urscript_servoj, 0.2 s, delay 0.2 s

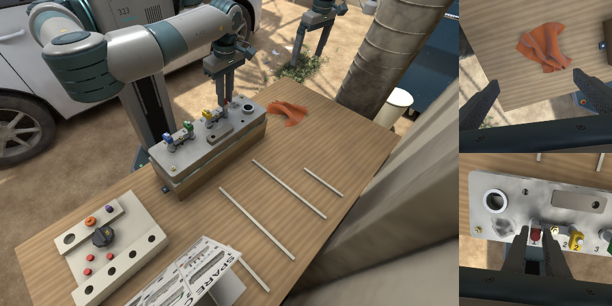R joints 99 11 -90 108 99 -88 97, 487 51 1009, -1 1 -100, 0 -100 -1, 24. L joints 101 68 -90 105 97 -99 28, 544 448 1040, 0 0 -100, -18 -98 0, 128. Torso joints 693. Base. Camera 918 -356 1482, -43 43 -79, 70 72 1
servoj([1.7245, 0.1967, -1.5749, 1.8901, 1.7225, -1.5387, 1.6919]) # right
rq_move(207) # right
servoj([1.7637, 1.1858, -1.5644, 1.8402, 1.6860, -1.7271, 0.4800]) # left
rq_move(1) # left
set_torso([0.693])
set_base([0.000, 0.000, 0.0000])

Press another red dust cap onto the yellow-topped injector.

servoj([1.7381, 0.1968, -1.5633, 1.8831, 1.7408, -1.5500, 1.6863]) # right
rq_move(193) # right
servoj([1.7623, 1.1861, -1.5649, 1.8399, 1.6853, -1.7257, 0.4794]) # left
set_base([0.000, 0.000, -0.0003])
